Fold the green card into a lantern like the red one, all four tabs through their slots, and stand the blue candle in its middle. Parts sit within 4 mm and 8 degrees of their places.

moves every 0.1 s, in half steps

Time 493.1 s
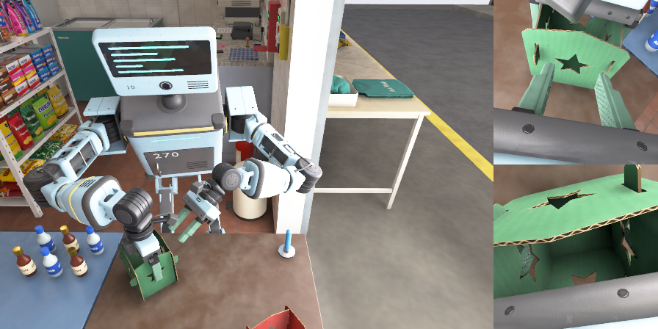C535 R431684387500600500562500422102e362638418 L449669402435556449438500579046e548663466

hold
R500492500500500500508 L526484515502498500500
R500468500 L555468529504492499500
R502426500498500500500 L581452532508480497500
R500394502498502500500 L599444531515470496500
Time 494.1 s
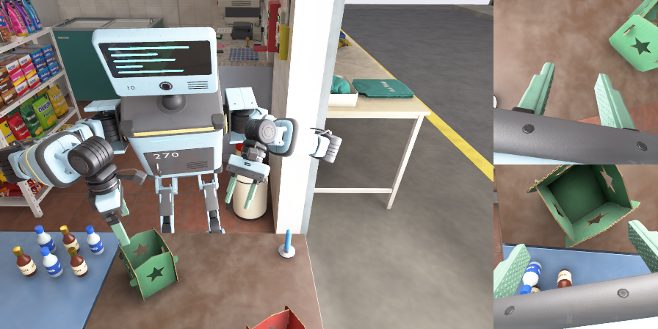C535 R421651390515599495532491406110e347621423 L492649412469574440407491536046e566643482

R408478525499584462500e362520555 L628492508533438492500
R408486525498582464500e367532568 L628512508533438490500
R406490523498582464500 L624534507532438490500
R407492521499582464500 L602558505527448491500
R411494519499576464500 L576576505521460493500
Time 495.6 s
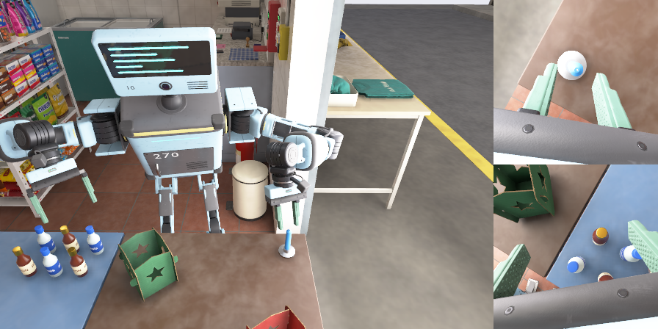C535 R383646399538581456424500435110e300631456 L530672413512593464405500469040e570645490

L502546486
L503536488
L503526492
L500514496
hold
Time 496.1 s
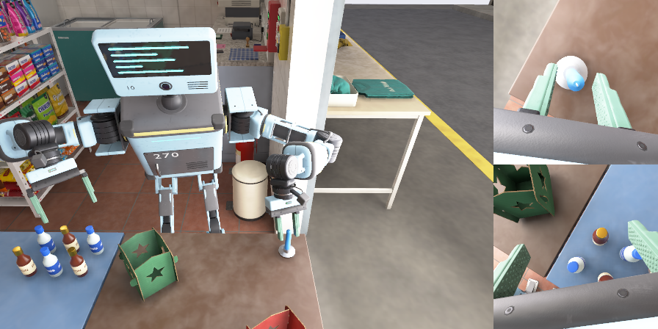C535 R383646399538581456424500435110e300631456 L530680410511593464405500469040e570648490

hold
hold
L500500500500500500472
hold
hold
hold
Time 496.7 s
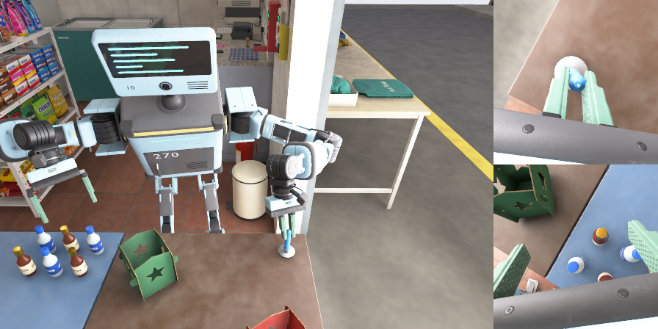C535 R383646399538581456424500435110e300631456 L530680410511593464405500469015e570648490

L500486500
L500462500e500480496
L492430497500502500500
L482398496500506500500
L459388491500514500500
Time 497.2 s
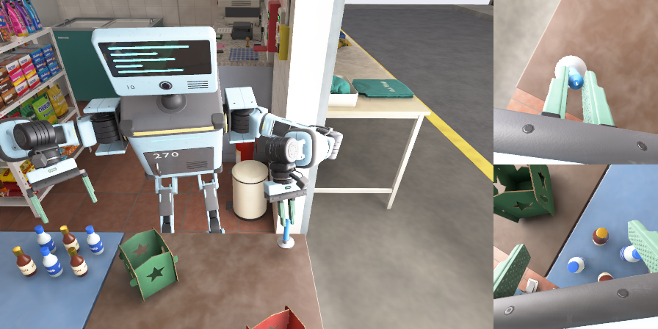C535 R383646399538582456424500435110e300631457 L529666410511593464404500471016e568642486

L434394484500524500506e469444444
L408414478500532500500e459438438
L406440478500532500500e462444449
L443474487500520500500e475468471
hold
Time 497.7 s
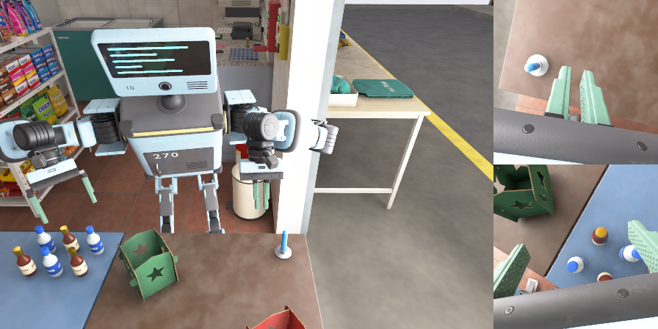C535 R383646399538582456424500435110e300631456 L509646405502593462400500494012e559629473

R502498500
hold
hold
L516510514500500500528
L537522529
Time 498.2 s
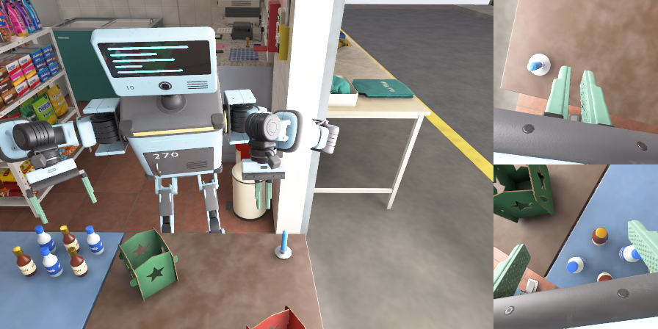C535 R383646399538581456424500435110e300631457 L511647407502593462400500494020e561630474

L554534537
L556542537
L553554529
L544564516
L534574502
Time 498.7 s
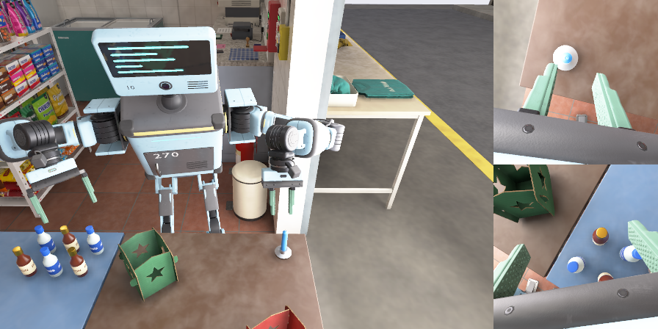C535 R383646399538581456424500435110e300631457 L525662415502592462400500494040e570637490

L523578491
L514574482
L507564479
L502548482e498514498
L500532488e500504500
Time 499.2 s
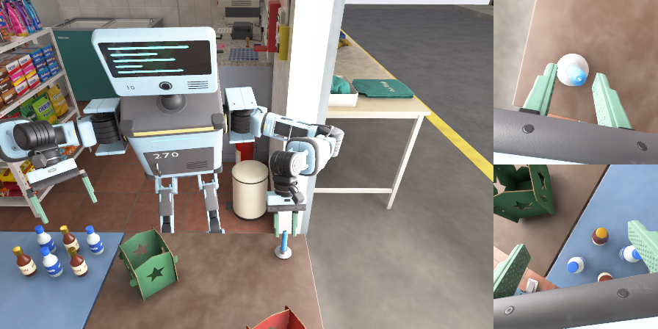C535 R383646399538582456424500435110e300631457 L528678410502593462400500494040e571644492

L501514492
hold
hold
hold
L498500500500500500470
hold
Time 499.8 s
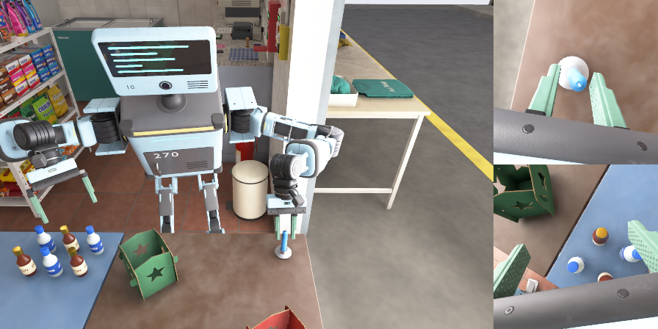C535 R383646399538582456424500435110e300631457 L528680409502593462400500494027e571644492

L500500500
hold
hold
hold
L500486500500500500495
L500464500500500500504
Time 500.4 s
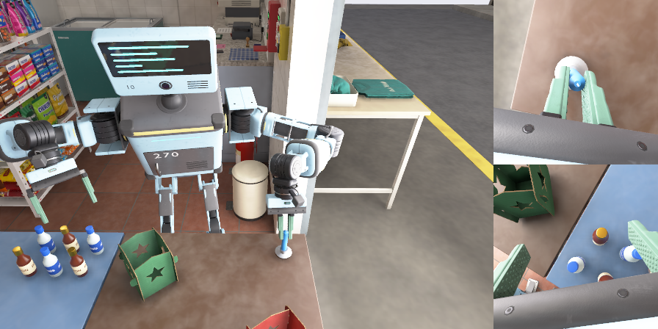C535 R383646399538582456424500435110e300631457 L528679409502593462400500494015e571643492

L492432499500502500500
L482400496500504500500
L463388491500510500500
L435394486500518500500
L412414479500526498500e456454430
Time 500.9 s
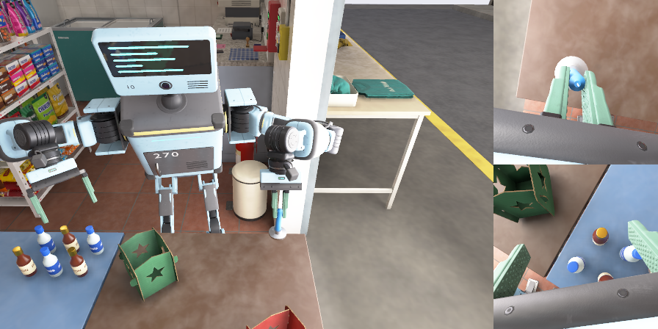C535 R383646399538582456424500435110e300631457 L522657408500592462400500500015e566635482

L394432475500530498500
L384450473500532500500
L378462473500534502500
L376470472498536500500
L372478472498536500500
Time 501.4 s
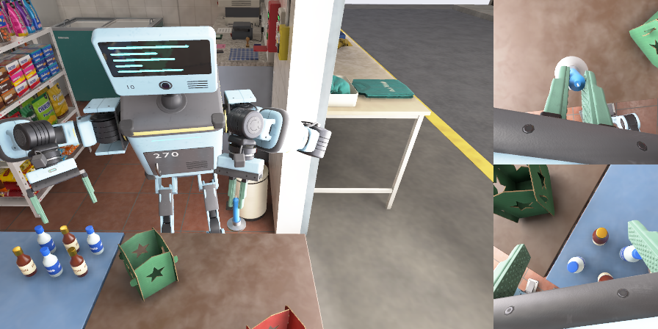C535 R383646399538582456424500435110e300631457 L488640401488593464405500533015e549626462

L371484472500536500500
L372488472500536500500
L374492472500536502500
L374498472498536502500
L378504473498534500500
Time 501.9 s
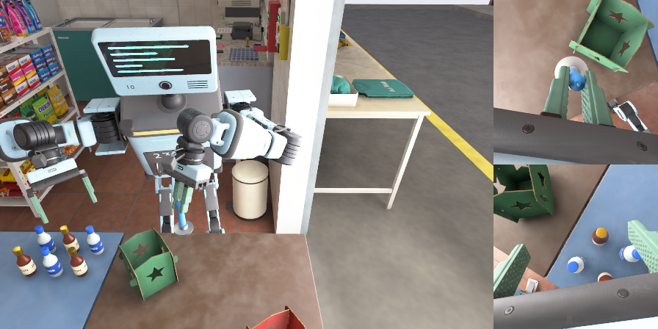C535 R383646399538582456424500435110e300631457 L453638393476593471422500563015e523622447

L388508476498532500500
L404510480500528500500
L433514486500520500500
L463514491498510502500
L486508496498504502500
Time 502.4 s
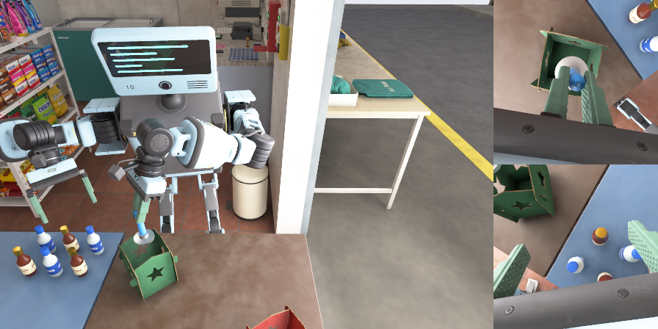C535 R383646399538582456424500435110e300631457 L431640389471593476437501578015e505622443

hold
hold
hold
L499526496
L497554492
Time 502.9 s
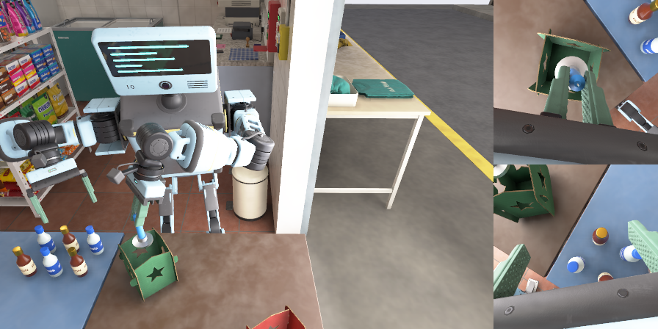C535 R383646400538581456424500435110e300631457 L430645388470592476438501579015e505623442

L499584494
L499600496500502500500
L500606498
L500600500
L500584502
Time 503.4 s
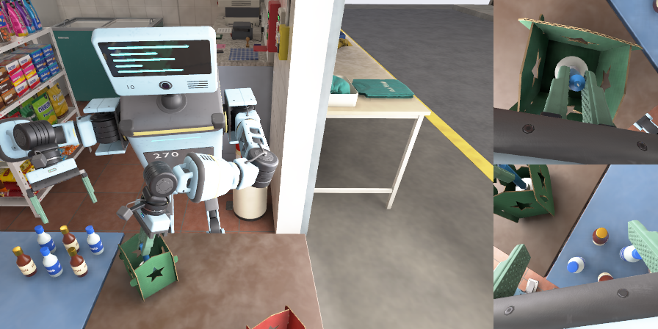C535 R383646399538582456424500435110e300631457 L430671387470592476439501579015e509638442

L502568500
L502544500
L500526500
L500512500
hold
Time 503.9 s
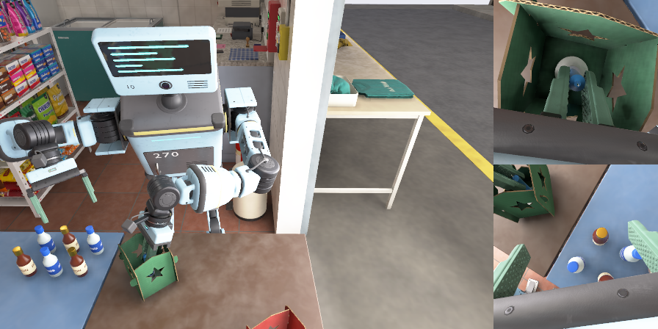C535 R383646400538581456424500435110e300631457 L430679387470592476439501579015e510644442

hold
L500506500500500498517
hold
hold
hold
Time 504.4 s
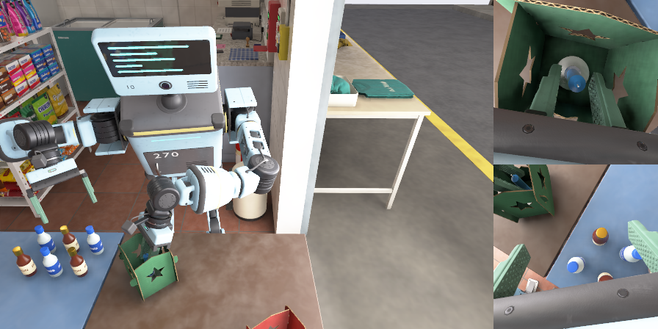C535 R383646399538582456424500435110e300631457 L430680387470592476439501579032e510644442

L500494500
L500480500
L504460502
L507430507
L511402509500500502500
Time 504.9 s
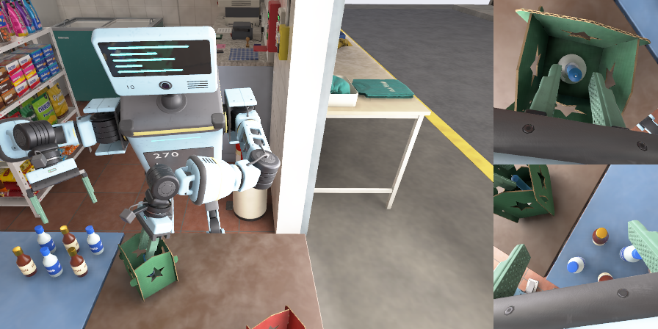C535 R383646399538582456424500435110e300631457 L431668388470592476439501579032e510640442

L515392512498500504500
L520396517495500505500
L531402524490500513500
L540414531485500520500
L542438531483500522500
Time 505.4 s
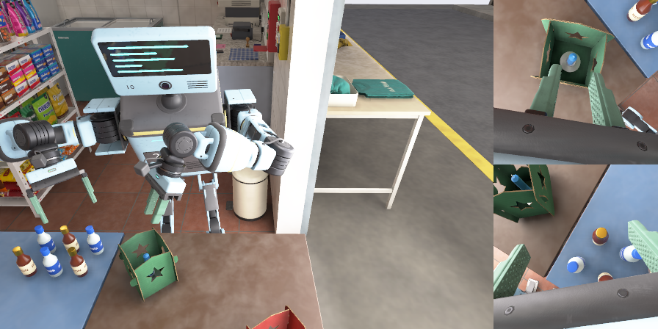C535 R383646399538581456424500435110e300631457 L439642395460586468439501579032e520629445

L533462526485500520500
L518484514493500511500
L505496505498500504500
hold
hold
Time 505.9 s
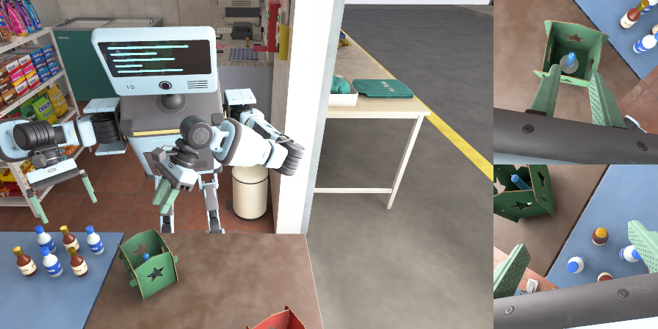C535 R383646399538581456424500435110e300631457 L443639397454581463438501579032e529632448

hold
hold
hold
hold
hold
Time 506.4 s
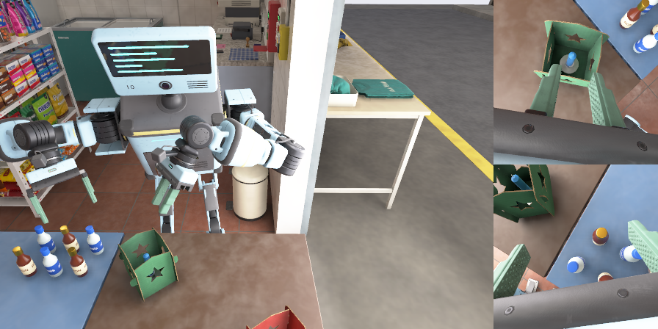C535 R383646399538581456424500435110e300631457 L443639397454581463438501579032e529632448

hold
hold
hold
hold
hold
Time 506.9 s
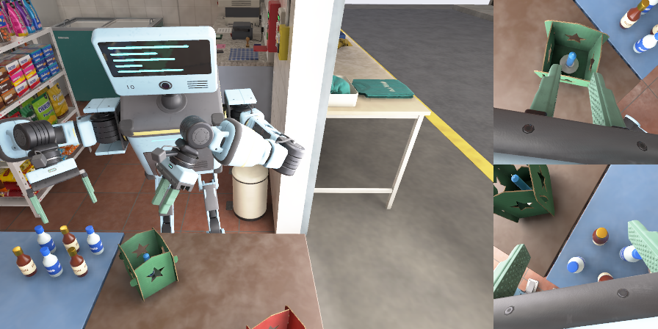C535 R383646399538581456424500435110e300631457 L443639397454581463438501579032e529632448

done
